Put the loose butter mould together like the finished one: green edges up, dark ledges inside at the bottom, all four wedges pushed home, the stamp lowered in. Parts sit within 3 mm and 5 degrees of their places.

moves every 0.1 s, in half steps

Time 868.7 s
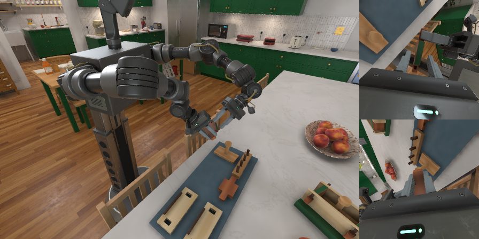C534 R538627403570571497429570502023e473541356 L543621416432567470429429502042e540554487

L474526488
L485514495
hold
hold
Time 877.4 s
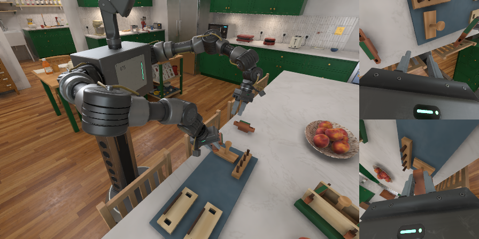C534 R539631393558578523419556516023e458552336 L573622442469590471416460464042e544544504

R491466572485480467500 L417448407481534535500
R495480543488484475500 L416456410479534536500e474512420
R498492518492492486500 L418474420477534535500e481530434
L421492434476532533500
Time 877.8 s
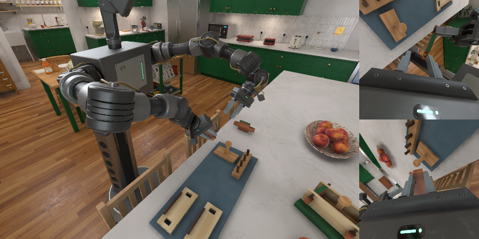C534 R538626403569568524429571502023e459551338 L557613424442576470423437490042e539546488

L438512455483520524500
L459522477
L479518491
R499498503
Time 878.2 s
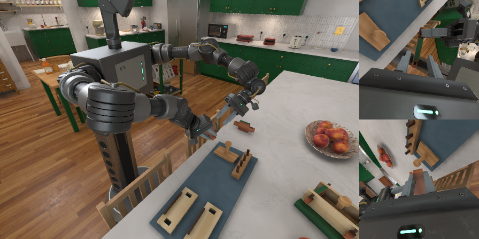C534 R538627403569568524429571502023e459551338 L547616418432567471429429502042e538552484

hold
L498500501
hold
hold
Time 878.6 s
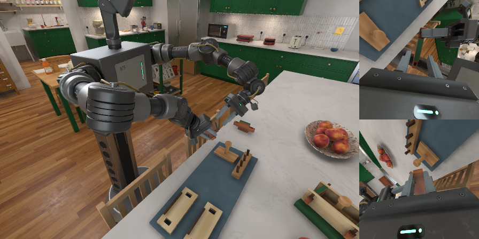C534 R538626403569568524429571502023e459551338 L547616418432567471429429502042e538552484

L493508498
L484518493497500499500
L474528488
L469532486
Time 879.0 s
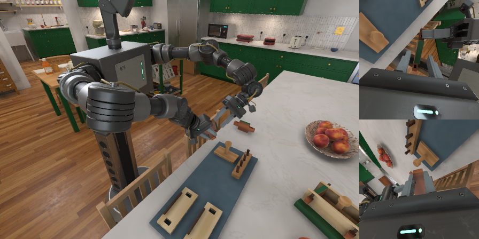C534 R538626403569568524429571502023e459551338 L544619417432567470429430502042e539554485

L472530487
L477522490
L487512494
hold
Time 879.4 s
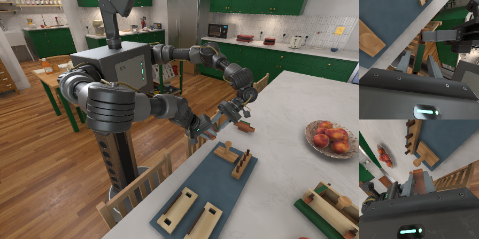C534 R538626403569568524429571502023e459551338 L540624415432567470429430502042e540557486

hold
L500500500500502500460
L500500500500502500460
L498500501500500500460
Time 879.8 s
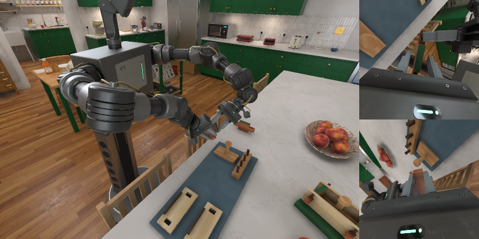C534 R538626403569568524429571502023e459551338 L540624414432567470429430503042e539557485

hold
hold
L500500500500500500460
hold
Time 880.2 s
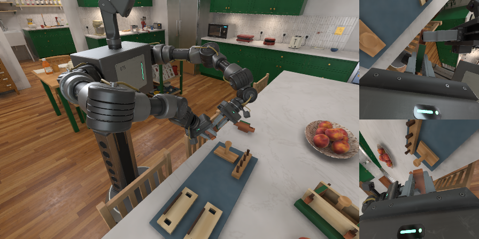C534 R538626403569568524429571502023e459551338 L540624415432567470429430502016e540557486

hold
hold
hold
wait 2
R500500500500500500517
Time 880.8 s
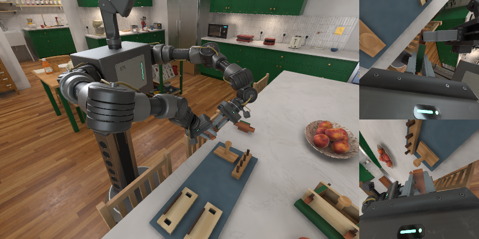C534 R538626403569568524429571502023e459551338 L540624415432567470429430503015e540557486

hold
hold
hold
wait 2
R488488496 L510504505501498497500
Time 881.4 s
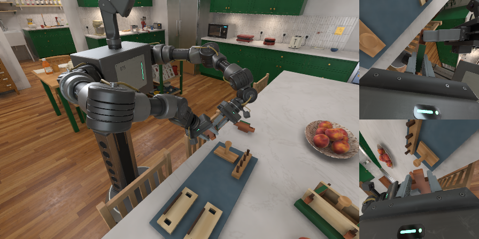C534 R538626403569568524429571502040e459551338 L540625414432567470429430502015e540557486

R475478490501500502540 L525504510504496494500
R457478472503508514540 L545482521513484482500
R445490452507516529540 L562458532521472471500
R440512429507524540540 L580464553525462460500
